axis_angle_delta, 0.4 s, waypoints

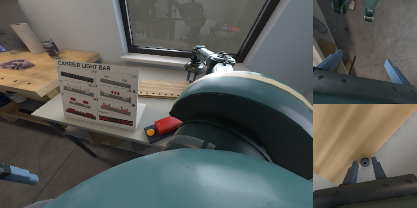R 302 -769 27, 0 0 -100, 100 -9 0, 35. L 328 141 184, 0 0 -100, 0 100 0, 110. Base. Head -52 46. Camera 80 -63 473, 43 -55 -72, -78 -62 0

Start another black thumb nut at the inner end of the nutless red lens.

right position: 0.0 -0.1 -0.3; rotation: -0.61 0.79 -0.07 0.5; gripper: 1.7
base: 0.0 0.0 0.0
